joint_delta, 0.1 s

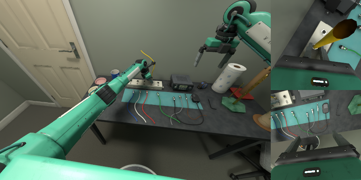R joints 96 46 -69 88 -87 115 -136, 622 -308 349, 0 0 -100, 0 -100 0, 110. L joints 69 -4 -46 34 61 -72 -44, 822 -50 59, 18 -47 -87, -93 -36 0, 25. Torso joints 562. Camera 138 8 596, 71 9 -70, 12 -99 0

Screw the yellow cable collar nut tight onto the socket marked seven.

R500500500501500500500500 L458531471632387529794507
